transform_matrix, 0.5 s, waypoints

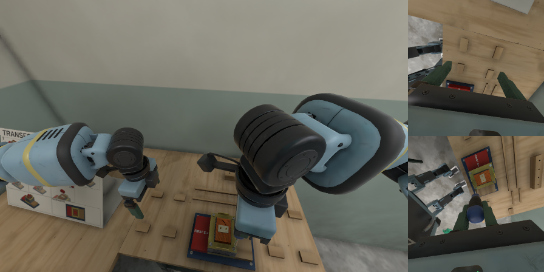R 307 -80 246, 0 -1 -100, 96 -26 0, 29. L 426 175 132, 0 0 -100, 99 -15 0, 106. Head 0 38. Camera 182 0 563, 79 0 -62, 0 -100 0
right matrix: 0.264 0.964 -0.002 0.307 0.964 -0.264 -0.009 -0.080 -0.009 0.001 -1.000 0.246; gripper: 0.029
left matrix: 0.154 0.988 0.005 0.426 0.988 -0.154 0.005 0.175 0.005 0.004 -1.000 0.132; gripper: 0.106
head: 0.000 0.665

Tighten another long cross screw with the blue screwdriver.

right matrix: 0.220 0.976 -0.001 0.307 0.976 -0.220 -0.007 -0.080 -0.007 0.001 -1.000 0.239; gripper: 0.000
left matrix: 0.156 0.988 0.001 0.426 0.988 -0.156 -0.004 0.175 -0.004 0.001 -1.000 0.131
head: -0.008 0.678
